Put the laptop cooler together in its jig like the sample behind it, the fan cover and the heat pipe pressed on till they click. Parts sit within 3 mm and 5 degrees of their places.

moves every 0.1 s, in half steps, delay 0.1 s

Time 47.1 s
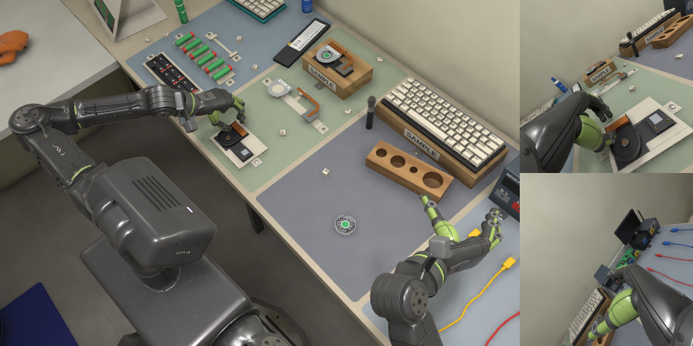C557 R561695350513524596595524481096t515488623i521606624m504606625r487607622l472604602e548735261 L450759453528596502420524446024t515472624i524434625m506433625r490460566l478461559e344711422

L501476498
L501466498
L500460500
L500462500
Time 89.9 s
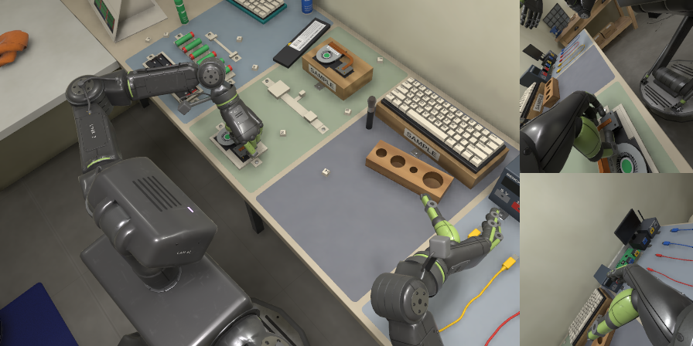C557 R561695350513524596595524481096t515488623i521606624m504606625r487607622l472604602e548735261 L457762433498600500437499577017t518475607i517432608m506456567r490458559l478459554e373711442

L504500500508502486500
L503502499507502490500
L501504498
L500506500
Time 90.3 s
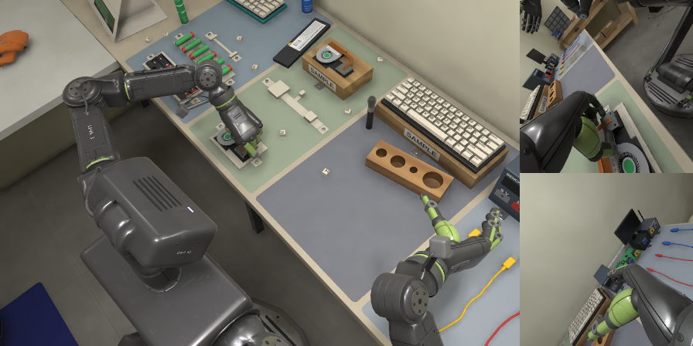C557 R561695350513524596595524481096t515488623i521606624m504606625r487607622l472604602e548735261 L458762434504600504437499578017t518475607i517432608m506456567r490458559l478459554e371712441

L500506500
hold
L497500501
L496500498
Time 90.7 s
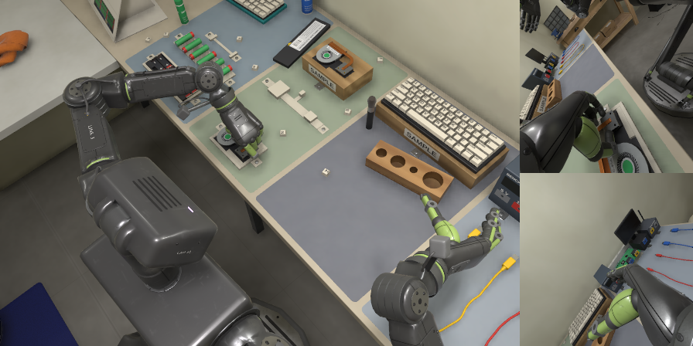C557 R561695350513524596595524481096t515488623i521606624m504606625r487607622l472604602e548735261 L459764434504600504437499578017t518475607i517432608m506456567r490458559l478459554e371712441

hold
L499500497t499497499
L501500498
hold
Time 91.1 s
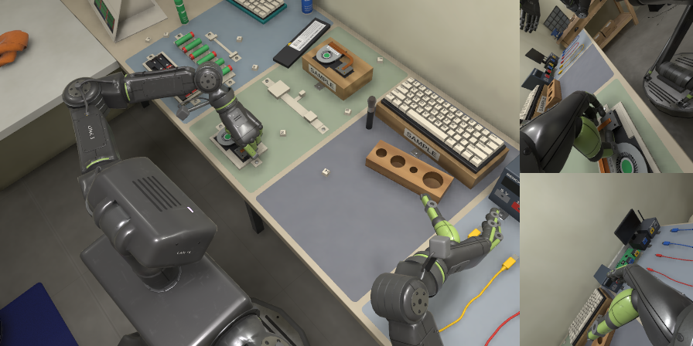C557 R561695350513524596595524481096t515488623i521606624m504606625r487607622l472604602e548735261 L458764434504600504437499578017t518475607i517432608m506456567r490458559l478459554e371712441

L500502500
hold
L499502502
L500502500
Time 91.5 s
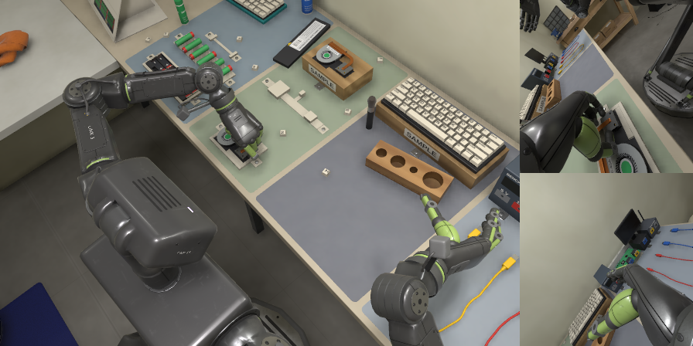C557 R561695350513524596595524481096t515488623i521606624m504606625r487607622l472604602e548735261 L458764433504600504437499578017t517475607i517432608m506456567r490458559l478459554e371712441

hold
hold
hold
hold
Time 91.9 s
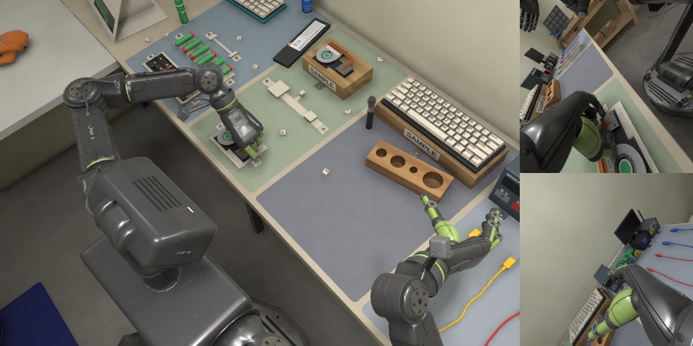C557 R561695350513524596595524481096t515488623i521606624m504606625r487607622l472604602e548735261 L458765433504600504437499578017t517475607i517432608m506456567r490458559l478459554e371712441

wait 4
Lt500498499i501504499
Lt500499500i500502500
Lt500501500i500499500
Lt499503500i499497500
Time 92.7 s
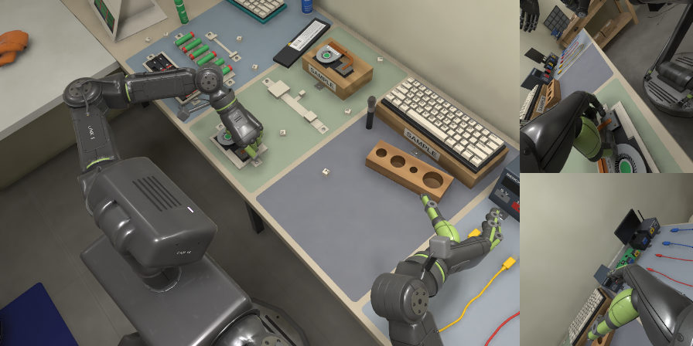C557 R561695350513524596595524481096t515488623i521606624m504606625r487607622l472604602e548735261 L458765433504600504437499578017t517476607i517432608m506456567r490458559l478459554e371712441

Lt499506501i499495500
Lt499505500i499494500m500500503r500500502l500500502
L498498499m500500505r500501505l500500503
Lt500501499i500498499m500500505
